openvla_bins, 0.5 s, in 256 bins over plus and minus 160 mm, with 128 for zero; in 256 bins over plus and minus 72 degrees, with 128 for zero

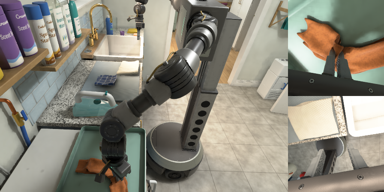R -45 -477 1370, -5 89 46, 0 -46 89, 50. L -108 324 673, -5 79 61, -74 -44 51, 7. Base. Camera 681, 5 -79 -61

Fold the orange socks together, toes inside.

128 128 128 128 128 128 117 97 58 95 137 133 122 11 128 128 128
